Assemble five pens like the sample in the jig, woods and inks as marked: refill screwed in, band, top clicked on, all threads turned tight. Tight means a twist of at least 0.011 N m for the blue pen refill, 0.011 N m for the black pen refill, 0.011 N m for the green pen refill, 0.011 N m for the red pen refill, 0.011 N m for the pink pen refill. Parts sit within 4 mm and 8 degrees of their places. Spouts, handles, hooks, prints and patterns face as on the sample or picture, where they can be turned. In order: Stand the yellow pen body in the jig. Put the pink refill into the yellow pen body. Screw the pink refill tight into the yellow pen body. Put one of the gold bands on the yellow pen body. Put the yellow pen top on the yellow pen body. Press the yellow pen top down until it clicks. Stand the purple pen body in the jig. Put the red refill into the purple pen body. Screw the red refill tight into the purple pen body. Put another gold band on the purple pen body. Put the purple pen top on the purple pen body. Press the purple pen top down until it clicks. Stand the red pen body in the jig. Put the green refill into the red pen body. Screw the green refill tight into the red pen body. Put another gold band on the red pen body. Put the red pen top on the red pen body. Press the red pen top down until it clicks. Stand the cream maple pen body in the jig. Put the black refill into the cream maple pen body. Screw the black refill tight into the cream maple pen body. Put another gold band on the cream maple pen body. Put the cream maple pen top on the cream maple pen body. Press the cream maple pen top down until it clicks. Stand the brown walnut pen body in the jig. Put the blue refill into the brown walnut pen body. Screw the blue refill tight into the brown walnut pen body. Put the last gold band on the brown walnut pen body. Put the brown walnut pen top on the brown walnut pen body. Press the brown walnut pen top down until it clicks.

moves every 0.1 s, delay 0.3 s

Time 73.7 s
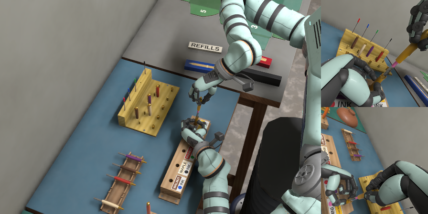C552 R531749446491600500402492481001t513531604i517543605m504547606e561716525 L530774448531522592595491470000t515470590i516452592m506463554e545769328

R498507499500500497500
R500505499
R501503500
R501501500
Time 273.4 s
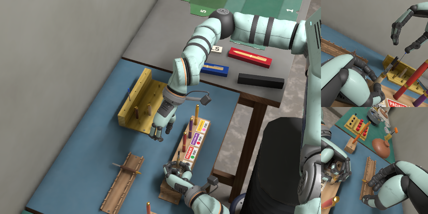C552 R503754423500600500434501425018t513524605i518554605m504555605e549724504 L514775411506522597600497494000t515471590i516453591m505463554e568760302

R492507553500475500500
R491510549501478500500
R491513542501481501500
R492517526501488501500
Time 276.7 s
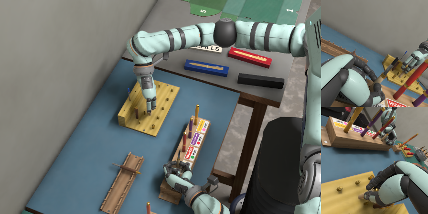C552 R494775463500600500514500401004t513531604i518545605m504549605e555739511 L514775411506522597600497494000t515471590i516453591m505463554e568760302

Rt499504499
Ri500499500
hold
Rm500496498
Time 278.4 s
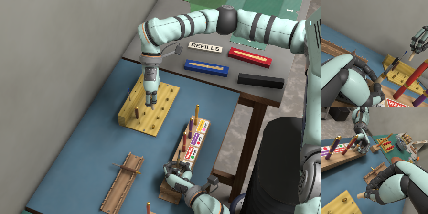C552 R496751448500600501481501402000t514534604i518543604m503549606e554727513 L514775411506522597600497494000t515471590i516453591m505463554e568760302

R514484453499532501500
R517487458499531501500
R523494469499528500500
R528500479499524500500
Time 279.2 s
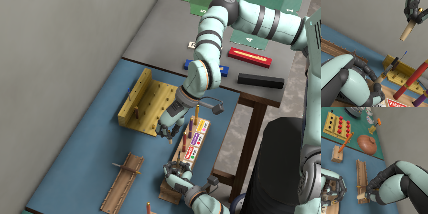C552 R510742411500600501410500456000t513534604i518543605m503549606e548702494 L514775411506522597600497494000t515471590i516453591m505463554e568760302

hold
Rm501494497
R501499501
R503502501500500503500
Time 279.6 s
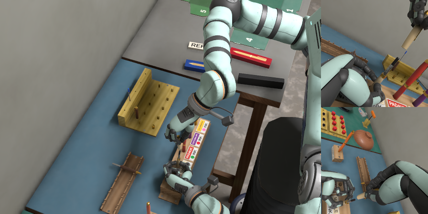C552 R515744409500600500406500467000t513534604i518543605m503549606e548699491 L514775411506522597600497494000t515471590i516453591m505463554e568760302

R506505501499500506500
R506505502498500508500
R506505502498500507500
R504503501499500504500
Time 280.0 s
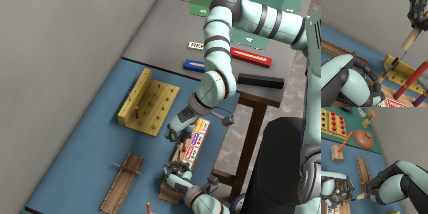C552 R515744409498600500406498466000t513533604i518543605m504549606e548699491 L514775411506522597600497494000t515471590i516453591m505463554e568760302

R502500501
hold
hold
R501499501500500499500 Lt501496499
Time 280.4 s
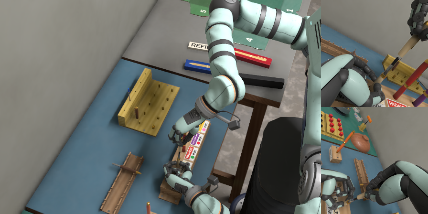C552 R517747409489599498406489467000t513533604i518543605m504548606e548701493 L514775411506523597600497494000t515471590i516453591m505463554e568760302

R500500501500500497500
R500501500
R501501500
hold
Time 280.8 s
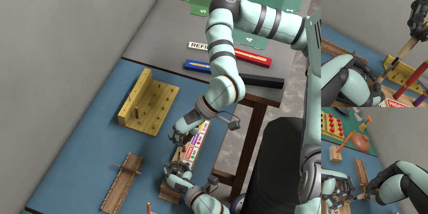C552 R517747409489599498406489467000t513533604i518543605m504548606e548701493 L514775411506522597600497494000t515471590i516453591m505463554e568760302

R502500501
hold
hold
R501494501t499505499i500501500m500495498
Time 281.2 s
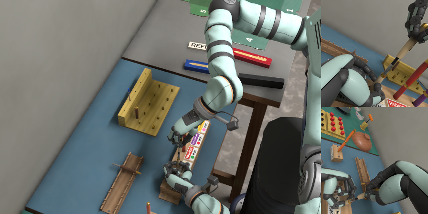C552 R516748409491600498406491467000t513533604i518543605m504548605e548702493 L514775411506522597600497494000t515471591i516453592m505463554e568760302

R501489501
R502487501
R502488501
R502492501i500498499
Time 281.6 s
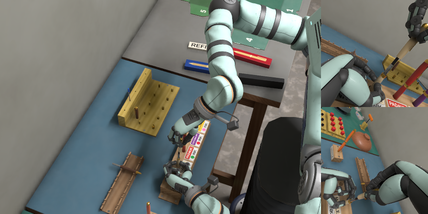C552 R516747409491600498406491467000t513533604i518543605m504548605e548701493 L514775411506522597600497494000t515471591i516453592m505463554e568760302

hold
hold
hold
R501502501500500499500
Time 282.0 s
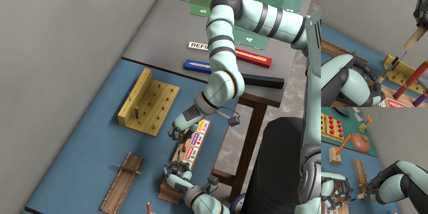C552 R517743409491600498406491467000t513533605i518544604m503548606e549698493 L514775411506522597600497494000t515471591i516453592m505463554e568760302

R500505501501501497500
R499506501502501497500
R499506501501501497500i499500500
hold
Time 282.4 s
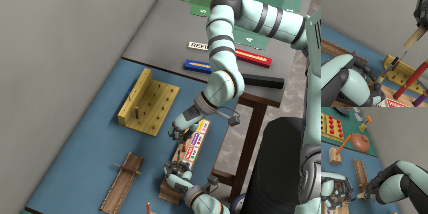C552 R517744409492600498406492467000t513533605i518543604m503548606e549699493 L514775411506522597600497494000t515471591i516453592m505463554e568760302

hold
hold
R501501500501500500500
R501503500
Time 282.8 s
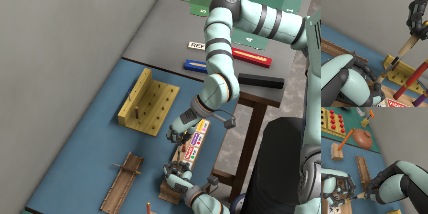C552 R516747409496600500405497468000t513533605i517543604m503548606e548700492 L514775411506522597600497494000t515471591i516453592m505463554e568760302

R501502500
R501502501
hold
hold
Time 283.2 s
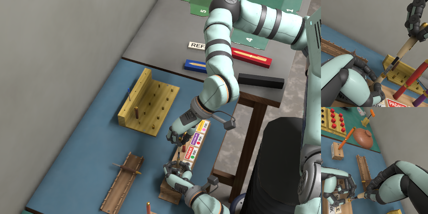C552 R516748409497600501405497468000t513533605i517544604m503548606e548700491 L514775411506522597600497494000t515471591i516453592m505463554e568760302

hold
R501501501499507500500
R501503501499513499500
R500504500500514499500 L501498500
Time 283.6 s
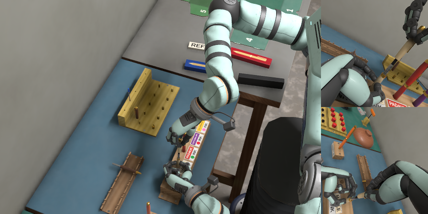C552 R516749409497600500405497468000t513533605i517544604m503548606e548701491 L514775411506522597600497494000t515471591i516453592m505463554e568760302

R499505499501512499500
R499507498502507498500t498506498
R499508498502502497500 L501499500
R499507500
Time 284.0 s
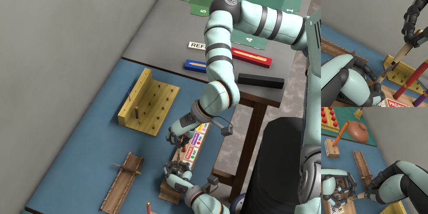C552 R515750409498600500402498483000t513533605i517544604m503548606e548699488 L514775411506522597600497494000t515471591i516453592m505463554e568760302

R501505500i501500501
R502503500 L501498501
hold
R501500501
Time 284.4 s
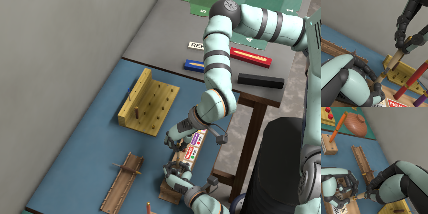C552 R514754409501600503401501489000t513533605i517544604m503548605e547699484 L514775410506522597600497494000t515470591i516453592m505463554e568760302

Ri500499499
R501499501500500500500t499504498m500497498
Rt500501500m500499500
Rt500499500i500501501m500501500
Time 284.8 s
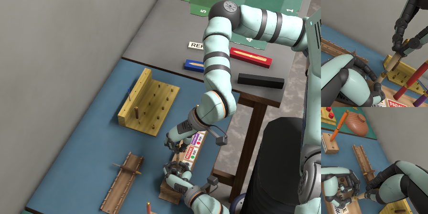C552 R514755408501600503401501489000t513533605i518544605m503548605e547700484 L514775410506522597600497494000t515470591i516453592m505463554e568760302

Rt500499500i500502501m500501500
Rt500498500i500503501m500502500
Rt500497500i500504500m500503500
Rt499493500i500508500m500506500
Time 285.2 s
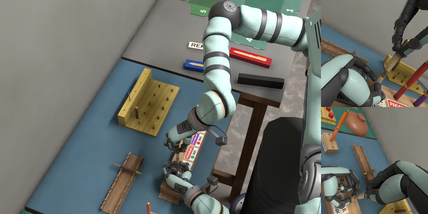C552 R514755408501600503401502489001t513532605i518543605m503549606e547700484 L514775411506522597600497494000t515470591i516453592m505463554e568760302

Rt500493500i500508500
Rt500495500m500502500
hold
R502497501m500499500
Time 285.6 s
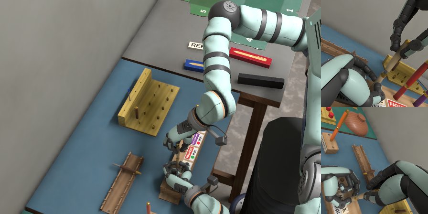C552 R514755408501600503401502489008t513529605i518548605m503553606e547700484 L514775411506522597600497494000t515470591i516453592m505463554e568760302

R502490501
R501482500
R499480500500497498500
R497481500501492495500
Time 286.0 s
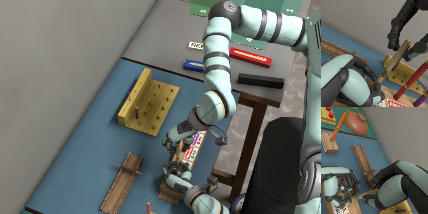C552 R514755409501600503401502489017t513525605i518554605m503555606e547700484 L514775411506522597600497494000t515470591i516453592m505463554e568760302

R492488498501485490500
R489496497500480487500
R492500499500485492500
hold
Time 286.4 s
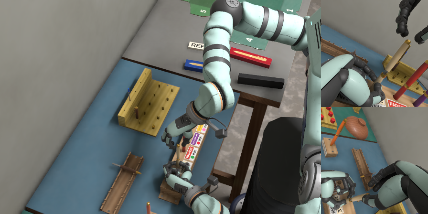C552 R514747408505600504402505483017t513524605i518554605m503555606e548697485 L514775410506522597600497494000t515470591i516453592m505463554e568760302

hold
hold
hold
hold
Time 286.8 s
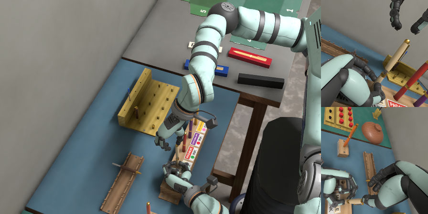C552 R510747407516599507408517464017t513524605i518554605m503554606e547702485 L514775411506522597600497494000t515471591i516453592m505463554e568760302

R501500501
R501501502
R502502502
R502503502
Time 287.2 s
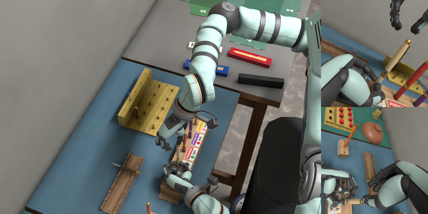C552 R510747407516599507408517464017t513524605i518554605m503554606e547702485 L514775411506522597600497494000t515470591i516453592m505463554e568760302

R501504502
R501504501
R502505500500500499500
R502506500e498509498
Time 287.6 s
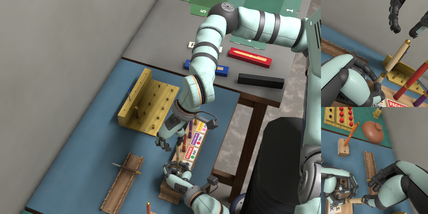C552 R511748408516599506408517464017t513524605i518554605m503554606e547703485 L514775411506522597600497494000t515470591i516453592m505463554e568760302

R501506501500500500500
R501507501
R501506501t500501500
hold
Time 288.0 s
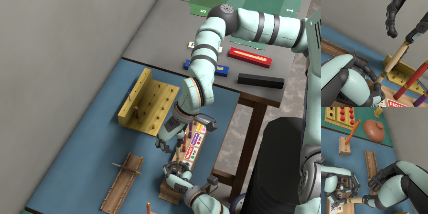C552 R511750408516598507408518464018t513524605i518554605m503554606e546705485 L514775410506522597600497494000t515470591i516453592m505463554e568760302

R501502501t500502500
hold
Rt501502500 Lt500498499i500503498
R501500501 Lt500499500i500501500
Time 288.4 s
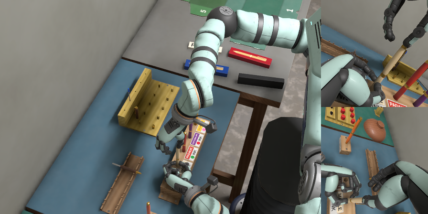C552 R510752408517598507408518464018t512523605i518554605m503554606e546706485 L514775411506522597600497494000t515470591i516453592m505463554e568760302

R501499501 Lt500501500i500499500
Lt500502500i500499500
R501499500 Lt500503500i500498500
Lt500503500i500498500
R502499500 Lt500504500i500494500m500500501
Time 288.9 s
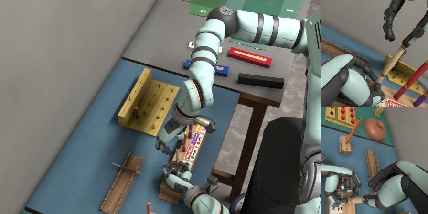C552 R511752408517598507408518464017t513525605i518554605m503554606e546706485 L514775410506522597600497494001t515471591i515452592m505463554e568760302

R502499500 Li499495500m500501504
R501498500 L501498500m500500505
R501496500 L501497497m500500505
R501494501 L501496495m500500505
